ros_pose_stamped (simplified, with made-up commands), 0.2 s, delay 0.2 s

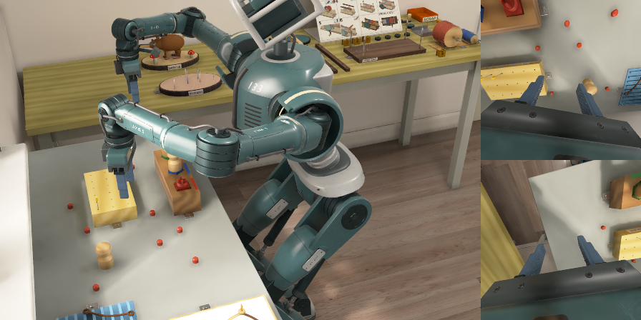R 375 -359 175, 0 1 -100, 0 100 1, 64. L 479 113 156, 0 -1 -100, 35 94 -1, 64. Base. Camera 588 1346 970, -26 -81 -53, -95 33 -2
right_pose: {position: {x: 0.3750, y: -0.3586, z: 0.1748}, orientation: {x: 0.002, y: -1.000, z: -0.005, w: 0.002}}
right_gripper: {position: 0.0636}
left_pose: {position: {x: 0.4793, y: 0.1127, z: 0.1562}, orientation: {x: -0.177, y: -0.984, z: 0.003, w: 0.000}}
left_gripper: {position: 0.0636}
base: {forward: 0.0000, left: 0.0000, turn_left: 0.000}

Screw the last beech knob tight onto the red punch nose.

right_pose: {position: {x: 0.3754, y: -0.3585, z: 0.1749}, orientation: {x: 0.002, y: -1.000, z: -0.005, w: 0.002}}
left_pose: {position: {x: 0.5447, y: 0.1818, z: 0.1531}, orientation: {x: -0.070, y: -0.998, z: 0.004, w: 0.000}}
base: {forward: -0.0001, left: 0.0001, turn_left: 0.000}
